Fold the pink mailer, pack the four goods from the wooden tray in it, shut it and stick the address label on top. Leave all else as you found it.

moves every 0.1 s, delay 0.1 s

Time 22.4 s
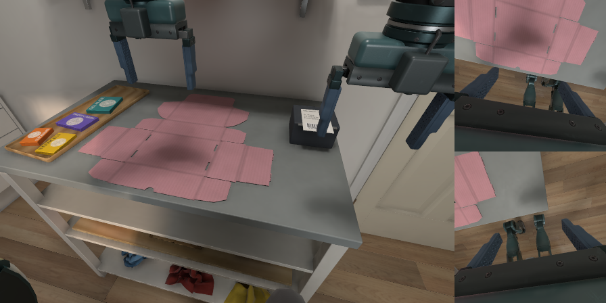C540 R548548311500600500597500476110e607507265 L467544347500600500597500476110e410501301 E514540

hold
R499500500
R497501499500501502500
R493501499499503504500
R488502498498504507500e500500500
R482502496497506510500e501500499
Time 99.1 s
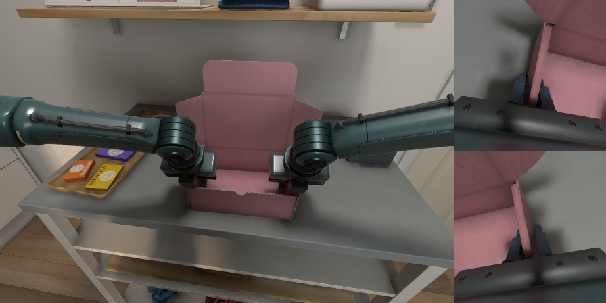C536 R535597345505588548599500489023e593518287 L480598350506587548599500489023e406533308 E508536

R500460485493500501500e505478486 L499458483491500501500
R502459476487500501500e508478483 L499458472485500502540
R512466470485500501500e516485480 L502466461481500502540
R524476467486500502500 L505477452478500503540
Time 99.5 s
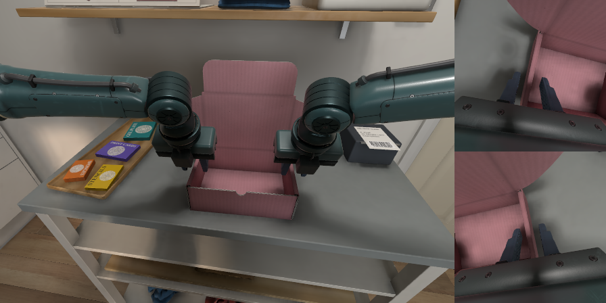C536 R536581339504592539599500489032e596509281 L480581343505593537599499489041e406524305 E508536

R534485464487500502500 L507485446476500503540
R539490463487500501500 L507490447477500503500
R541492462487500501500 L505495465485500502500e507495502
R541493462487501501500
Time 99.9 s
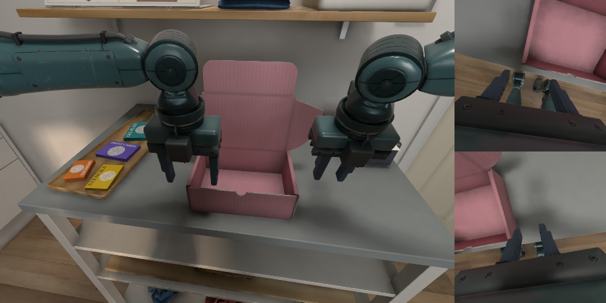C536 R549573324502598520599500490032e609509270 L483574322501600505599499490077e409521306 E508536

R541493462487501501500e527510466
R539493465488500501500e523510467
R524496478492500501500
R508500493
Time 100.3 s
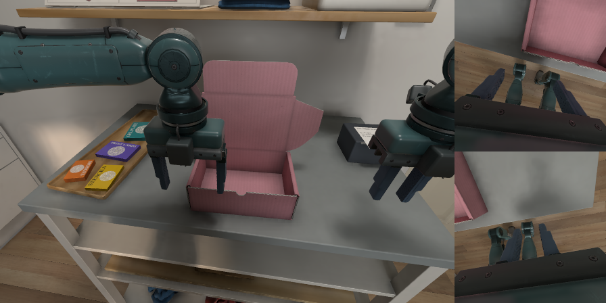C536 R567569308500600502599500490032e621514254 L483573318501600500599499490090e410520306 E508536

R501502500499500499500
hold
hold
hold
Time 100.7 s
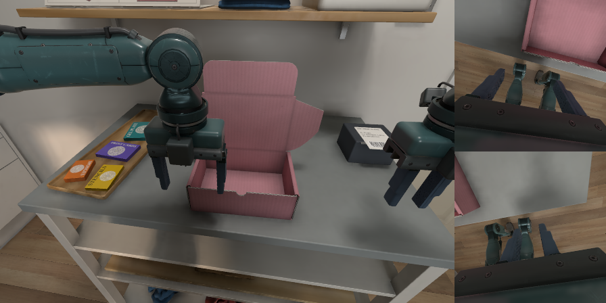C536 R569569306500600500599500490032e622514253 L483573318501600500599499490090e410520306 E508536

R500500499 L500500499
L500500498
hold
hold
hold
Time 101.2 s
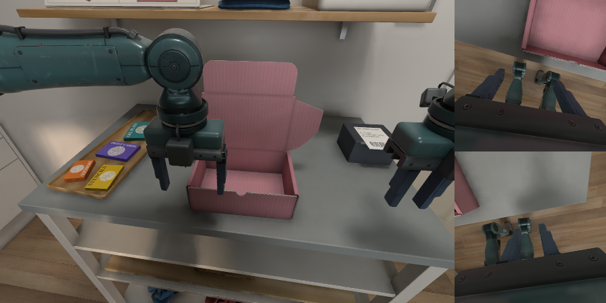C536 R569569306500600500599500490032e622515253 L483573318501600500599499490090e410520306 E508536

R501500500 B504502500
B514509499
B527517497
B534521497
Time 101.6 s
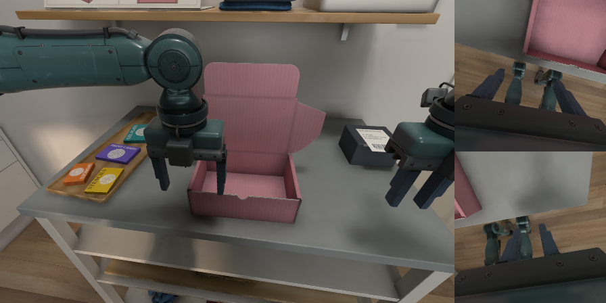C536 R569569306500600500599500490032e623515252 L483573318500600500599500490090e410520304 E508536

B533520497
B523514498
hold
hold
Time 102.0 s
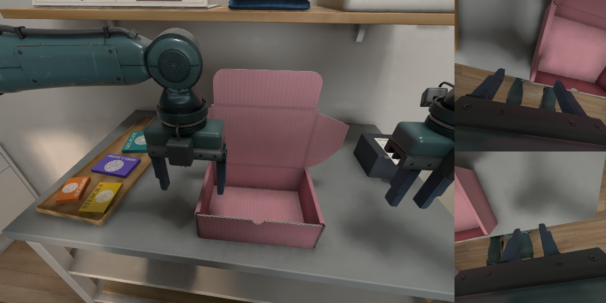C536 R569569306500600499599500490032e623514252 L483574318501600499599499490090e410519304 E508536

hold
hold
hold
hold
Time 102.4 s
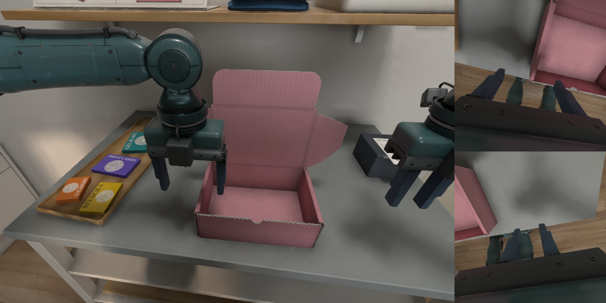C536 R569569306500600500599500490032e622515253 L483573318501600500599499490090e410520306 E508536

hold
E511501
E532504
E551507
E554508
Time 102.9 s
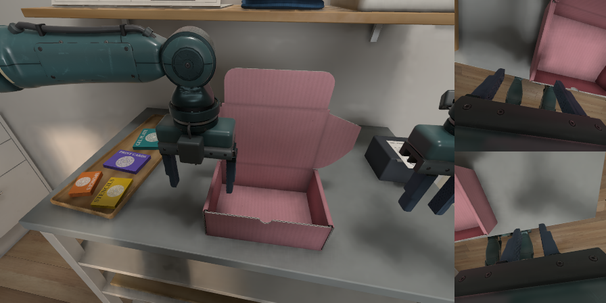C537 R574569301500600500598500482032e624514244 L490573319501600500598499482090e416519312 E512537

E538506
hold
hold
hold
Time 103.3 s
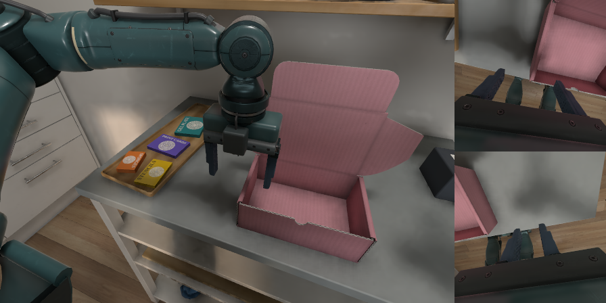C538 R585568288500600500594500467032e625514224 L505573319501600500594499467090e430519324 E521538

hold
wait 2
L476502513502499499511
L453504526504497499500
L446505532505496499500
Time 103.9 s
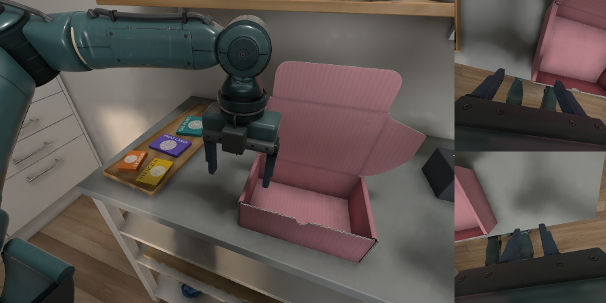C538 R585568288500600500594500466032e624514223 L501573322501600501594500467094e426520324 E522538

L451506534505497499500
L459509539505497499500e465513483
L468511545505497499500e477511488
L479513552505497499500e491509496
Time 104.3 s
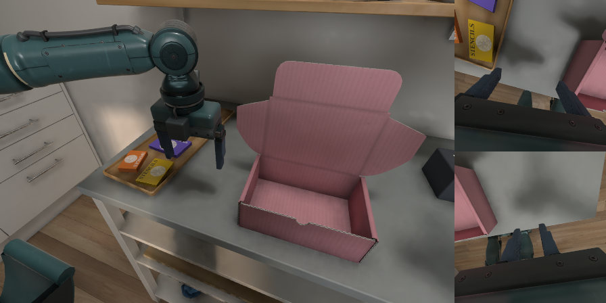C538 R586568288500600500594500466032e625514223 L480576337503600508596500472101e406527316 E522538

L486516556504497499500e502508503
L491516559504497499500e510506508
L494514560504498499500
L496512560504498499500
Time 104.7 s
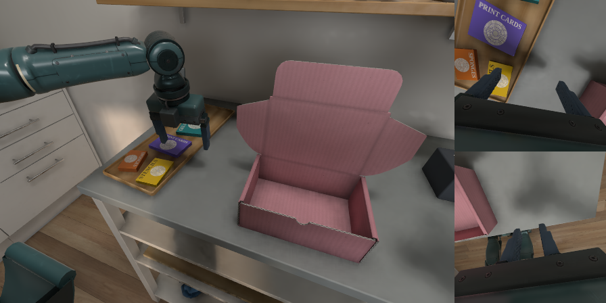C538 R585568287500600500594500466032e625514223 L472582361504599514597500477101e405530316 E522538

L498510559504498499500
L499507558504498499500
L500505558504498499500e534502516
L501503556504498499500
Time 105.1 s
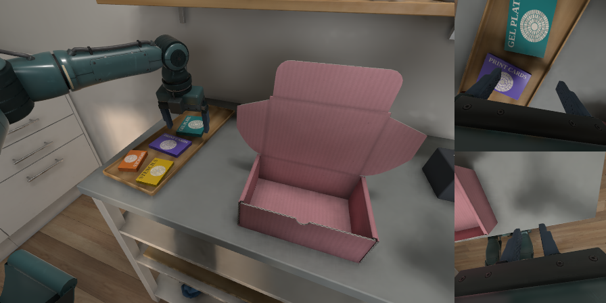C538 R585568288500600500594500466032e625514223 L469587386504598519598500479101e415533323 E522538

L501502552504498499500
L501502535
L503500513
hold
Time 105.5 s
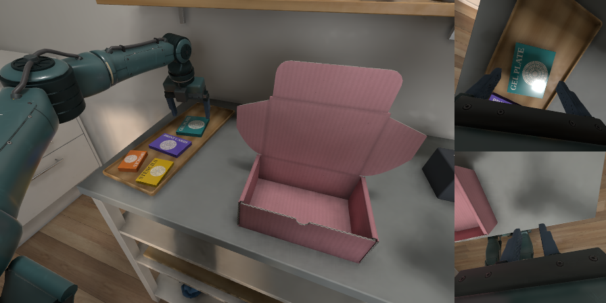C538 R585568287500600500594500466032e625514223 L468588407504597523598500482101e431535328 E522538

L502499500
hold
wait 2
L501499500
hold
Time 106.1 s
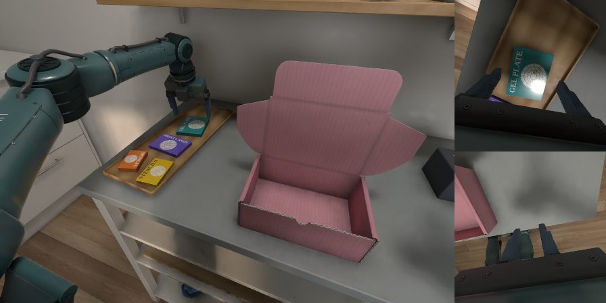C538 R585568288500600500594500466032e625514223 L469588408504597524598500482101e431535329 E522538

hold
hold
L500514500
L500527499
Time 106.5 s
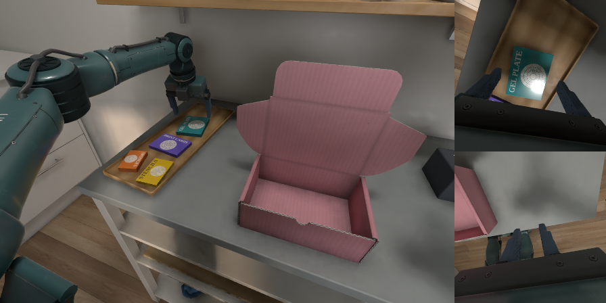C538 R585568288500600500594500466032e625514223 L469588408505597524598500482101e431535329 E522538

L499528499500501500500
L500520500
L500510500
hold
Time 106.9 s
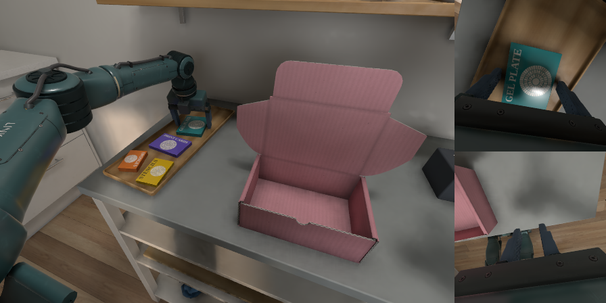C538 R586568288500600500594500466032e625514223 L469598407505597524598500481101e431540329 E522538

L500500500
L500500500500500500481
hold
hold
hold
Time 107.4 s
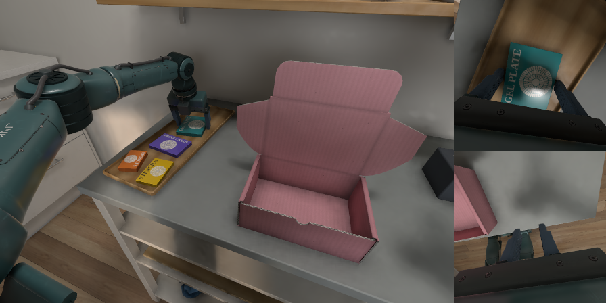C538 R585568288500600500594500466032e625514223 L469599407505597524598500481089e431541329 E522538

hold
hold
L500498500
L500490500
L500481500e501488500
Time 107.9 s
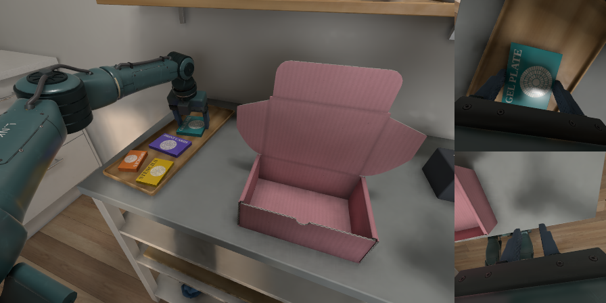C538 R585568287500600500594500466032e625514223 L469598407505597524598500481084e431540329 E522538

L500477500
L500478500
L500487500
hold
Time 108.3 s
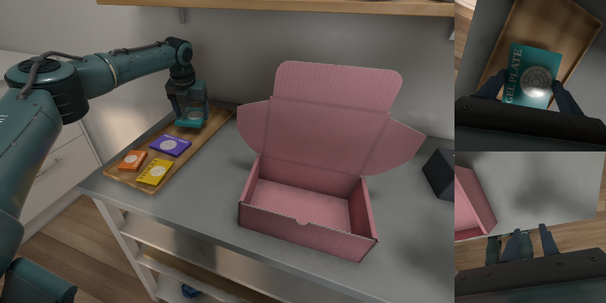C538 R585568288500600500594500466032e625514223 L469589407505597524598500481084e431536328 E522538

hold
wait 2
L500498480
L501496459500501500500
L500494448500502500500
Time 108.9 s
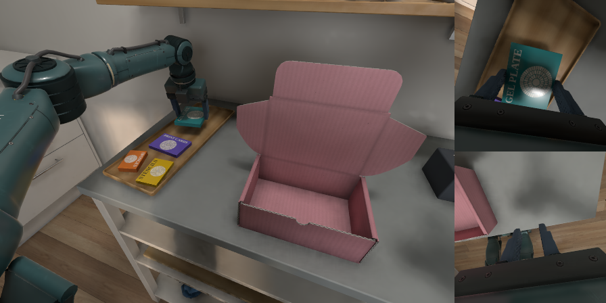C538 R585568287500600500594500466032e625514223 L469589404505597524598500481084e427535327 E522538

L501494444e461493482
L502493441499502500500e465492481
L503491440499502501500
L504489440499502501500
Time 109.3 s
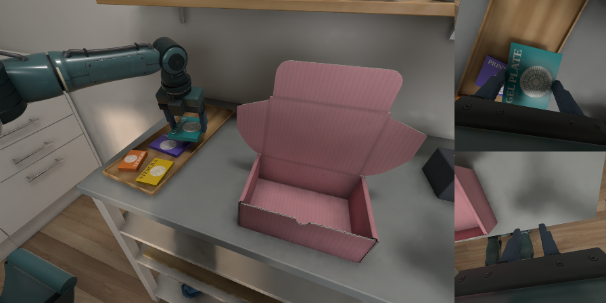C538 R585568287500600500594500466032e625514223 L470586380506597524598500478084e410532320 E522538

L505487441500502500500
L507486443500503500500
L510485444499503500500
L516486449499502500500e501489498
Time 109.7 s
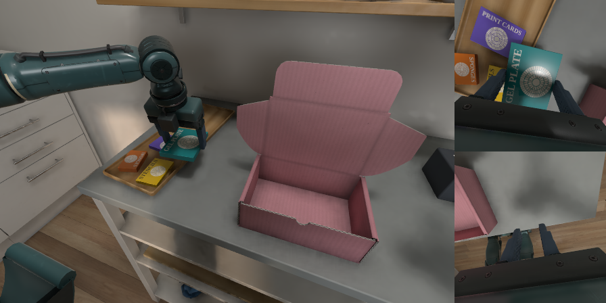C538 R586568288500600500594500466032e625514223 L473581355506597525597500475084e401531314 E522538

L523488456499502500500e511485505
L532491463499503500500
L541494469499503500500
L548496475499503500500
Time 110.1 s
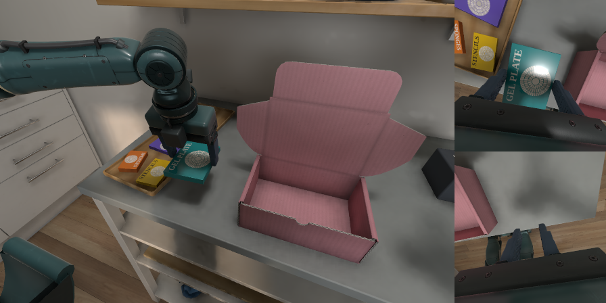C538 R586568288500600500594500466032e625514223 L483576336507597524596500471084e405526315 E522538

L554498481500503500500e555484520
L556499484500502500500e559484516
L556499486500502500500e559488511
L554500487e556492507
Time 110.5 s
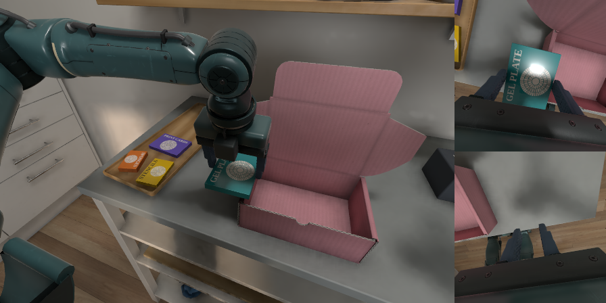C538 R585568287500600500594500466032e625514223 L506574326507597523595500468084e428519324 E522538

L553501489e555495503
L546505491
L538512493
L526521496
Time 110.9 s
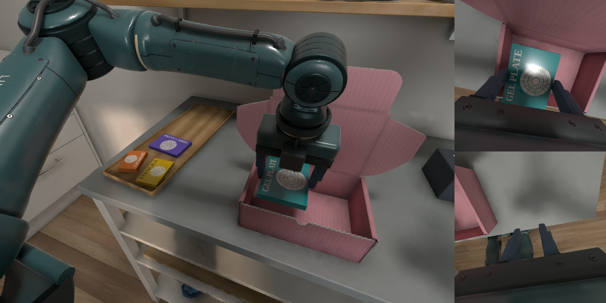C538 R585568288500600500594500466032e625514223 L529575321507597523594501467084e452517326 E522538

L514530498
L506536499
L502538500e505517504
L500533500e503513503
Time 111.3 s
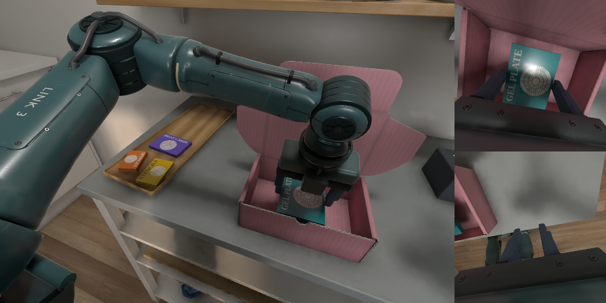C538 R585568288500600500594500467032e625514223 L536588320508597523594500467084e461523327 E522538

L499524500
L499515500
L500506500
L500505500500500500517
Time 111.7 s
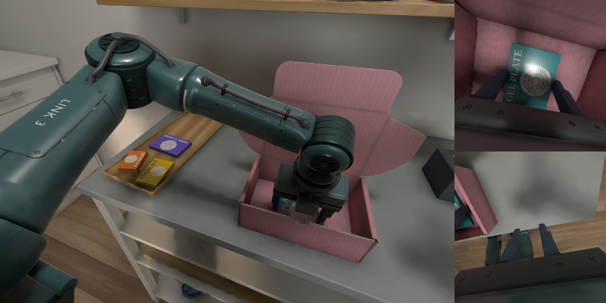C538 R586568288500600500594500466032e625514223 L537598320508597523594500467084e463528328 E522538

hold
L500504500
hold
hold
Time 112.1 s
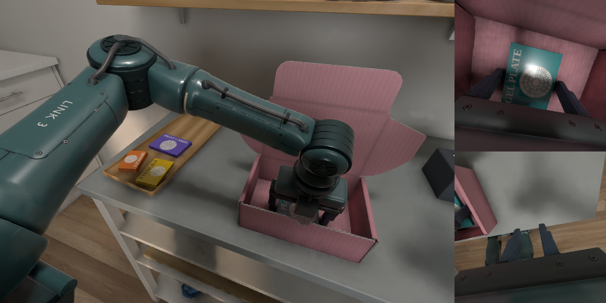C538 R585568287500600500594500466032e625514223 L536599320508597523594500467097e463528328 E522538

hold
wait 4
L499500500
hold
hold
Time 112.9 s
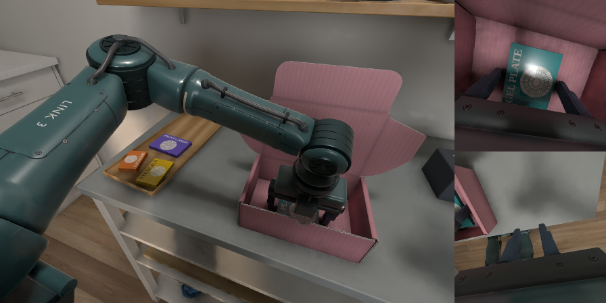C538 R585568288500600500594500466032e625514223 L536599320508597523594500467101e462528328 E522538

hold
L499473498
L496449496500501500489
L488447497500503501500e483473495
L478458501499507502500e474478496
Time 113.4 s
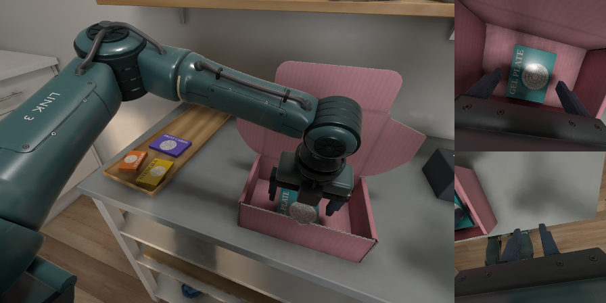C538 R585568288500600500594500466032e625514223 L536588319508597523594500466095e460523327 E522538

L463473508498512502500
L448487514498516502500
L439496517499519503500
L437499519499521504500e431513490
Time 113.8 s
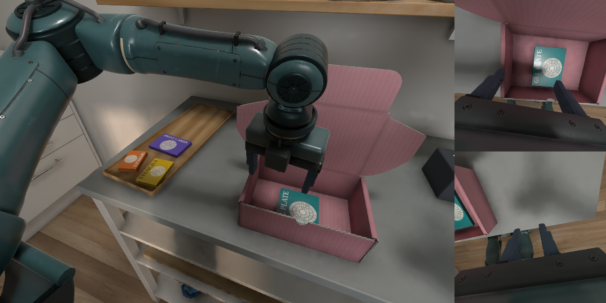C538 R585568288500600500594500466032e625514223 L520575322510597520587501451090e441519326 E522538

L436500520498522504500e432515483
L437501521498522504500e436518478
L444504526498522504500e450518478
L452507533498523504500e464517481
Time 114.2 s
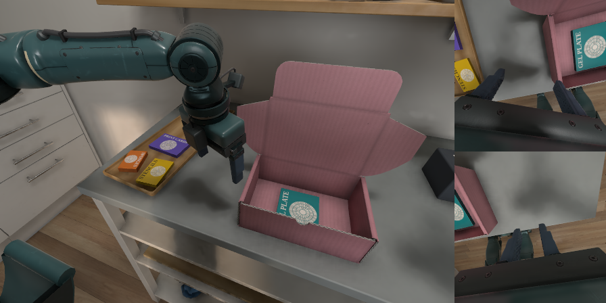C538 R586568288500600500594500466032e625514223 L492575331511598515566504425090e411525319 E522538

L463510542498525504500e480514489
L472513550499527504500e495510498
L482516557499528505500e509507508
L488518561499530505500e521506516
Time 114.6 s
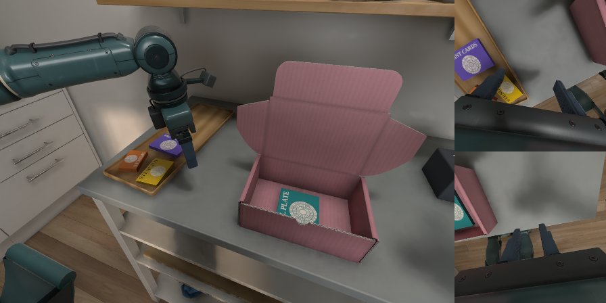C538 R586568287500600500594500466032e625514223 L474579348510599509534505406090e401532314 E522538

L485518558499532505500e523504516
L477515550499534505500
L467511539499536505500
L462509529499535505500
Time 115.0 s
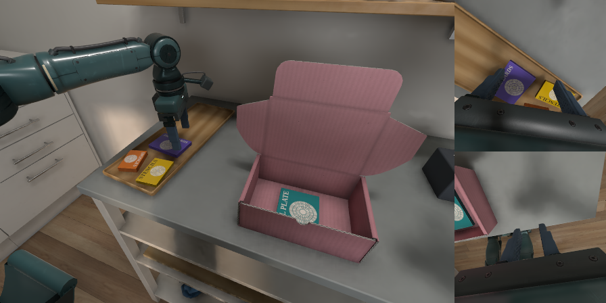C538 R585568287500600500594500466032e625514223 L466586372505600502487503401090e409534320 E522538

L475505516500522504500
L492502505500508502500
hold
hold
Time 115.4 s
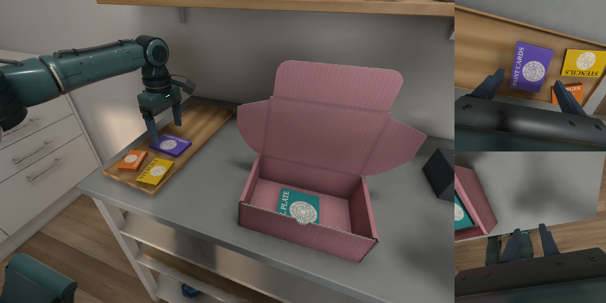C538 R585568288500600500594500467032e625514223 L455588380500600499455500411090e410535320 E522538

hold
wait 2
L501500501
hold
hold
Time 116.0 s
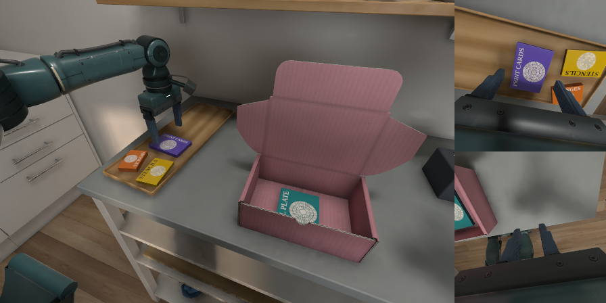C538 R585568288500600500594500466032e625514223 L455588380500600500455500411090e410535321 E522538

hold
L500514500500501500500
L501526500
L500527500500501500500
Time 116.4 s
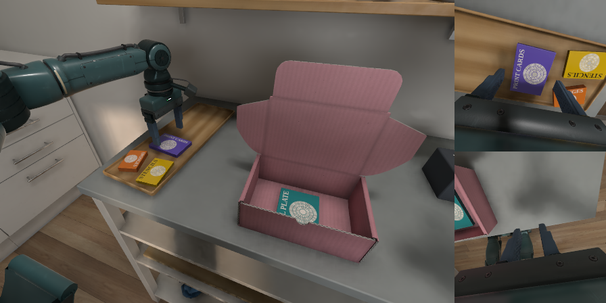C538 R585568288500600500594500466032e625514223 L455592380500600500454500411090e410536321 E522538

L500519500e500502500
L500510500
hold
hold
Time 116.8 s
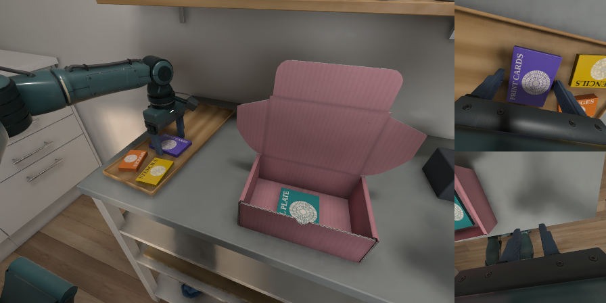C538 R585568287500600500594500466032e625514223 L455599380500600500453500412090e410538321 E522538

L500500500500500500480
hold
hold
hold
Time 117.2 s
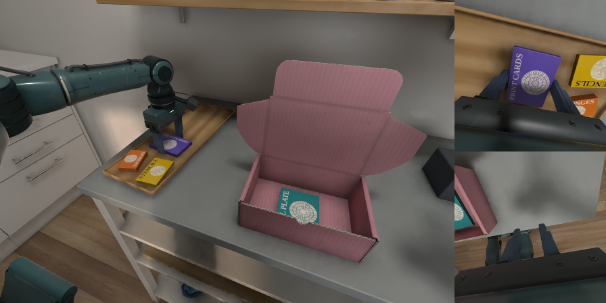C538 R585568288500600500594500466032e625514223 L455599380500600500453500412074e410538321 E522538

hold
L500499500
L500497500
L500490500
L500482500
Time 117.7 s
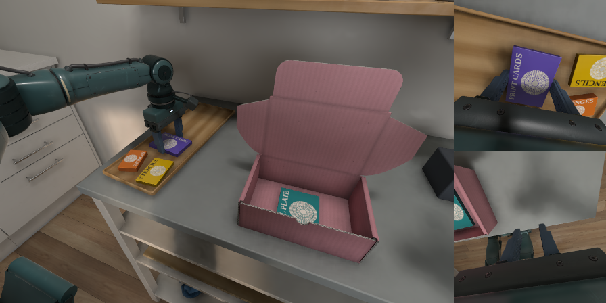C538 R585568287500600500594500466032e625514223 L455598380500600500453500412073e410538321 E522538

L500477500
L500478500
L500487500
hold
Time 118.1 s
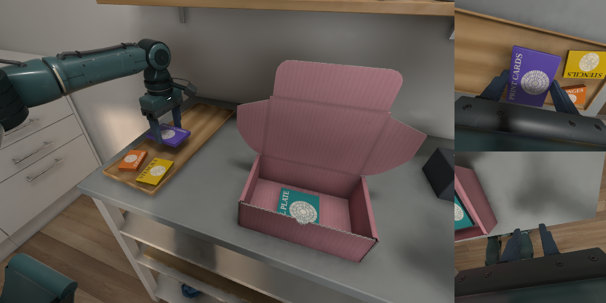C538 R585568288500600500594500466032e625514223 L455589380500600500453500412073e410535321 E522538

hold
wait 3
L499500500
hold
hold
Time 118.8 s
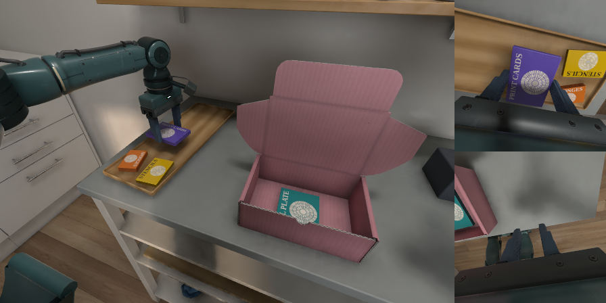C538 R585568288500600500594500466032e625514223 L455589380500600500453500412073e410535321 E522538

hold
L519496489500484500500
L536491477500468500500
L537487467500465501500
L528486459500466500500e497489497
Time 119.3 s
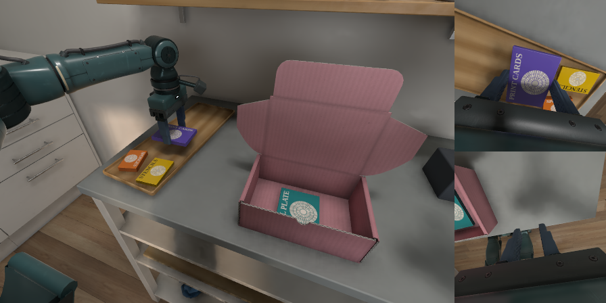C538 R585568287500600500594500466032e625514223 L463587375500600500475500403073e412534321 E522538

L518484451500469500500
L512483444499471500500
L512484444499472500500
L516486447499471500500
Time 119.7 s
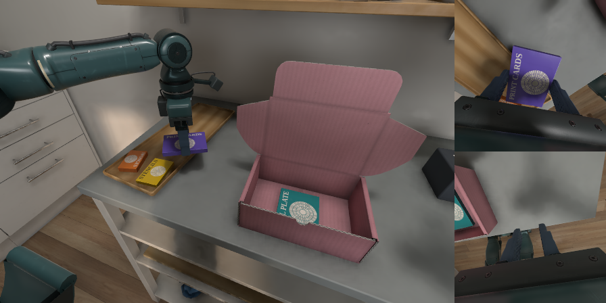C538 R585568288500600500594500466032e625514223 L473581355500600501522501403073e408531318 E522538

L525488454499470500500
L534490462500469500500e523485509
L545494471500469500500e537482514
L552497477500468500500e547483516
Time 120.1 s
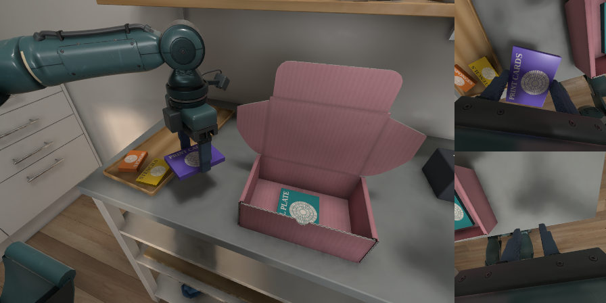C538 R586568287500600500594500466032e625514223 L484575334500600501563501422073e411526319 E522538

L557498481500470500500e553484514
L559499484500474499500e557485510
L558499486500481499500
L556500488500488499500
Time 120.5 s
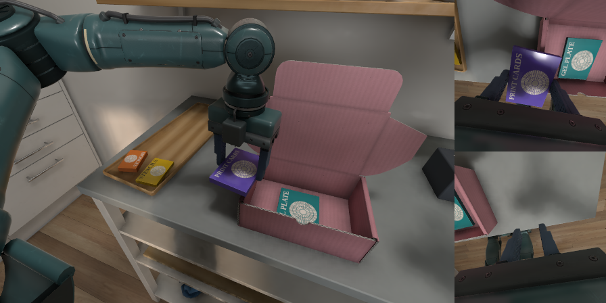C538 R585568287500600500594500466032e625514223 L508574326499600500590501456073e434519325 E522538

L552503489500494499500
L546508491
L532518495
L520528497
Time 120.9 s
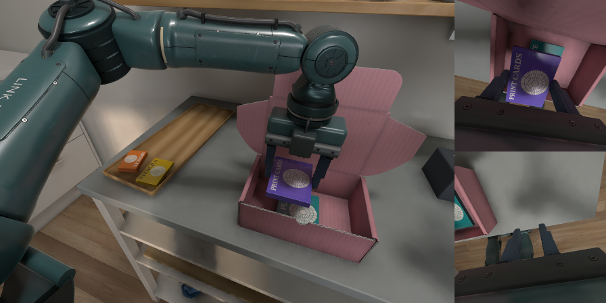C538 R585568288500600500594500466032e625514223 L531576321500600500594500467073e457518326 E522538

L509536499e512513502
L502538500
L500531501
L500522501
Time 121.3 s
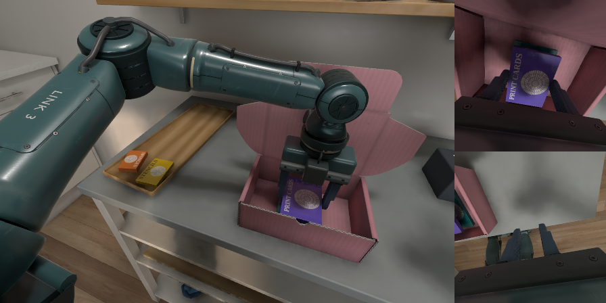C538 R585568288500600500594500466032e625514223 L536591320500600500594500466073e463524327 E522538

L499511500
L500503499500500500517
L500501500
hold
